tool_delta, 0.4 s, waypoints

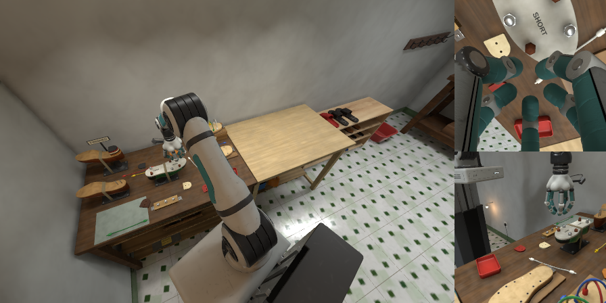R -297 767 643, 0 100 0, 85 0 53, 30, tips 0 -25 146, 21 -7 145, 13 18 145, -13 18 145, -21 -7 145. Base. Camera 978, 0 75 66, 100 0 0

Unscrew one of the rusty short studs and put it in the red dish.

R499501498500500500505t500500501i503499501m502503501r498503501l497499501 B500500500
